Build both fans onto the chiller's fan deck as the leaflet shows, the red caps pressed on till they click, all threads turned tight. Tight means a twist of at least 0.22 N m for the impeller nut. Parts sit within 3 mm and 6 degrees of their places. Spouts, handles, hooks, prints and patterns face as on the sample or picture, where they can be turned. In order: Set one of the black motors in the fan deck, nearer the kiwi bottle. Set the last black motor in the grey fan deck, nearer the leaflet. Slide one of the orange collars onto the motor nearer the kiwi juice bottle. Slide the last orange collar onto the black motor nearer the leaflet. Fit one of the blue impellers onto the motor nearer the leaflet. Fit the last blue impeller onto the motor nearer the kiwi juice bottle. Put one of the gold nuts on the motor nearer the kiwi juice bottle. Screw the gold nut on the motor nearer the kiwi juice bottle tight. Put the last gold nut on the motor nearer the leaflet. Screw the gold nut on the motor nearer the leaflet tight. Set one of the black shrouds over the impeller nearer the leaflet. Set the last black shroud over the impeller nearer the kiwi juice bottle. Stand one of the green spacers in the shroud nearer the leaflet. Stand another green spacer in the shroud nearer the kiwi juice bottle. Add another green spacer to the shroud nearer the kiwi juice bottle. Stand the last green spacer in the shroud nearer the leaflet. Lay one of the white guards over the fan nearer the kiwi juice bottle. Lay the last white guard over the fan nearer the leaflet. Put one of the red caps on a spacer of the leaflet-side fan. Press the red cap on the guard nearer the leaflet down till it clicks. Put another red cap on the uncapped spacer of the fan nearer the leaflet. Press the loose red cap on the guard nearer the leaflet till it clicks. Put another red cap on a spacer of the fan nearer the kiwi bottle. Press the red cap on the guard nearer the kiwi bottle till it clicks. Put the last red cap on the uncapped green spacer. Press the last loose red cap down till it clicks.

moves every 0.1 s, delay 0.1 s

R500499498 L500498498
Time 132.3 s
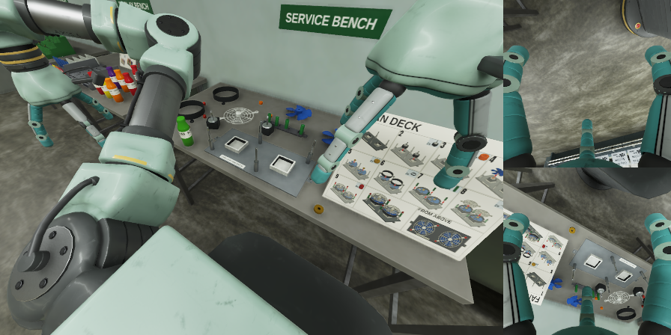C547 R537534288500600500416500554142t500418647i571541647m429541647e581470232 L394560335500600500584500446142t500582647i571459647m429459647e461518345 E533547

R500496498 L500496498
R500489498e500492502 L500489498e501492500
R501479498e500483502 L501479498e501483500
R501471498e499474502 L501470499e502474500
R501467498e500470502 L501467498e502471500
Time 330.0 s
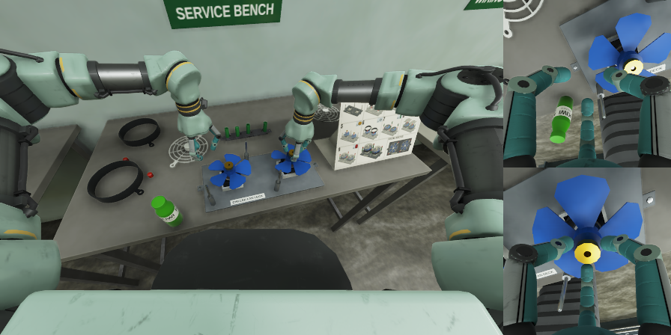C552 R538613356500600500585500448040t500472646i524514647m475514646e591536313 L458598346500600500593500536048t500532646i528484646m472484647e399529308 E500552

R500498499500424500500
R500498498500425500500
R500498498500425500500
R500499499500425500500
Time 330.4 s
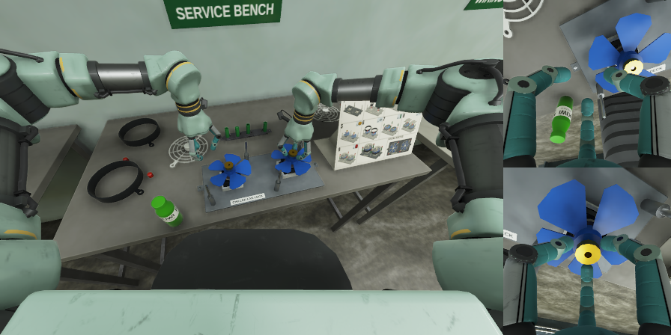C552 R538613356500600500594500535040t500472646i524514647m475514646e590533313 L458598346500600500593500536048t500532646i528484646m472484647e399529308 E500552

R500499499500424500500
R500499499500424500500
R501499498500424499500
R501498498500425499500
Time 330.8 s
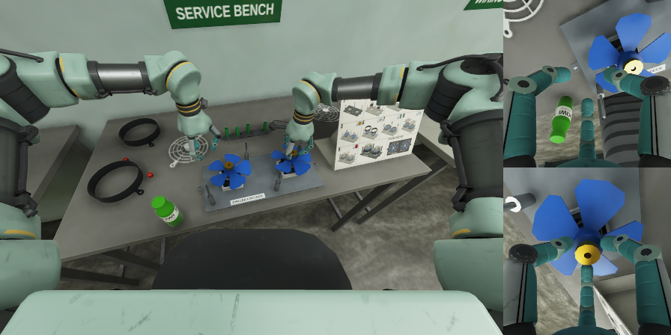C552 R538613356500600500549500587040t500472646i524514647m475514646e590531313 L458598346500600500593500536048t500532646i528484646m472484647e399529308 E500552

R500498499500428500500t500504500i496498500m503498500
R500498499500442500500t500505500m504498500
R500499499500458500500i496498500m504498500
R500499499500476500500t500505500i496498500m504498500
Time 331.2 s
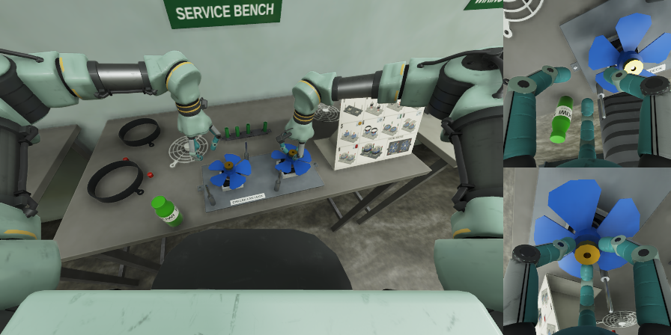C552 R538613356500600500480500598034t500476646i521512647m478513646e589529313 L458598346500600500593500536048t500532646i528484646m472484647e399529308 E500552

Ri497498500m504498500
Rt500503499i496497498m504498498
Rt500507497i490494495m510494495
Rt500512494i484490491m516491491
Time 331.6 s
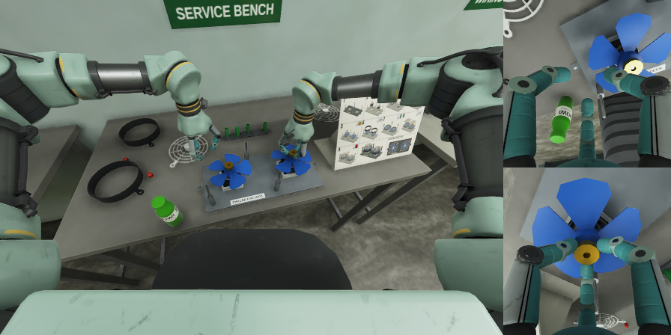C552 R538613356500600500465500594029t500478647i519511647m480511646e589529313 L458598346500600500593500536048t500532646i528484646m472484647e399529308 E500552

Rt500513494i483490491m517491492
R500498498500504500500i484490491m516491492
R500498498500523500500
R500498498500545500500
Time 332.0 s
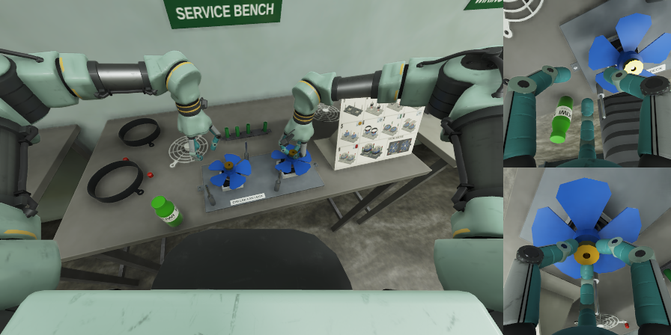C552 R538613356500600500467500594026t500479646i518511646m481511646e589529313 L458598346500600500593500536048t500532646i528484646m472484647e399529308 E500552

R500498498500564500500
R500498499501573500500
R500498499501576500500
R499498499501578500500
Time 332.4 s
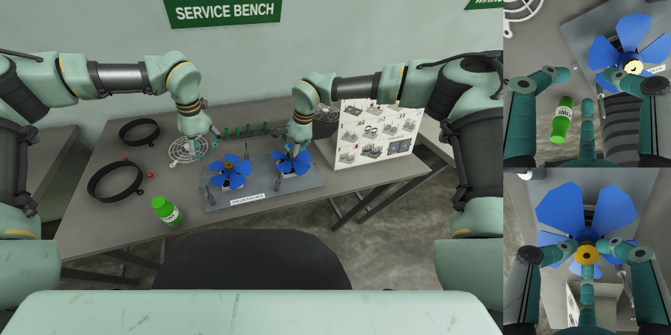C552 R538613356500600500539500592026t500479646i518510646m481511646e589531313 L458598345500600500593500536048t500532646i528484646m472484647e399529308 E500552

R499498499500578500500
R499498499500578501500
R500498499500578501500
R500498499501578500500
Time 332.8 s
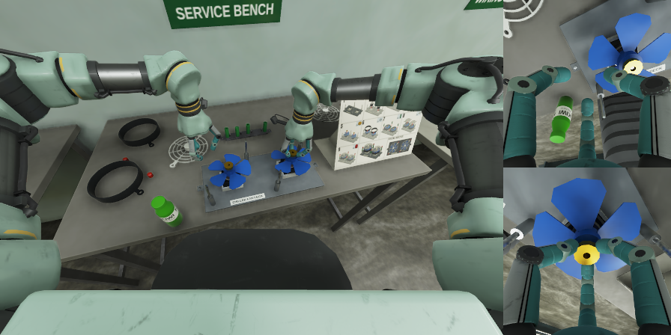C552 R538613356500600500590500543026t500479646i518510646m482511646e590532313 L458598346500600500593500536048t500532646i528484646m472484647e398529308 E500552

R500498499501578500500m514489492
R499498499501578500500
R499498499500578500500
R500498499500579500500
